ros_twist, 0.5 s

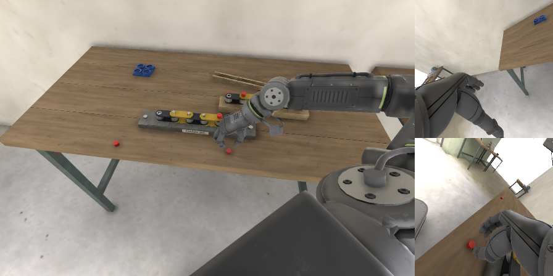R 382 -292 46, 0 0 -100, 51 86 0, 27, tips 12 19 104, 20 59 105, 5 59 105, -8 34 55, -18 32 50. L 476 400 302, 0 0 -100, -100 0 0, 81, tips 13 10 103, 18 -89 104, 3 -90 105, -11 -90 102, -24 -88 86. Base. Head -33 51. Camera 116 -41 522, 52 -34 -78, -54 -84 0

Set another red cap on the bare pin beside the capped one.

right_twist: {linear: {x: 0.000, y: 0.000, z: -0.005}, angular: {x: 0.00, y: 0.00, z: 0.01}}
right_gripper: {position: 0.028}
right_thumb: {thumb_x: 0.000, thumb_y: 0.000, thumb_z: 0.000}
right_index: {index_x: 0.000, index_y: 0.000, index_z: 0.000}
right_middle: {middle_x: 0.000, middle_y: 0.000, middle_z: 0.000}
right_ring: {ring_x: 0.000, ring_y: 0.000, ring_z: 0.000}
right_little: {little_x: 0.000, little_y: 0.000, little_z: 0.000}
left_twist: {linear: {x: 0.000, y: 0.000, z: 0.000}, angular: {x: 0.00, y: 0.00, z: 0.00}}
left_gripper: {position: 0.081}
left_thumb: {thumb_x: 0.000, thumb_y: 0.000, thumb_z: 0.000}
left_index: {index_x: 0.000, index_y: 0.000, index_z: 0.000}
left_middle: {middle_x: 0.000, middle_y: 0.000, middle_z: 0.000}
left_ring: {ring_x: 0.000, ring_y: 0.000, ring_z: 0.000}
left_little: {little_x: 0.000, little_y: 0.000, little_z: 0.000}
cmd_vel: {linear: {x: 0.000, y: 0.000}, angular: {z: 0.000}}
head: {pan: 0.00, tilt: 0.00}
